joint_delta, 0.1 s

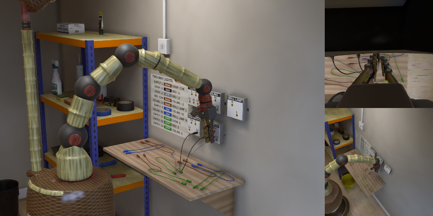R joints 36 19 23 77 4 50 -19, 596 -396 176, 18 -7 -98, -34 -94 0, 10. Torso joints 199. Base. Camera -1266 -1382 854, 80 55 -24, 57 -82 0

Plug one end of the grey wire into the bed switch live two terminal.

R500505499495501496501490 B500500500
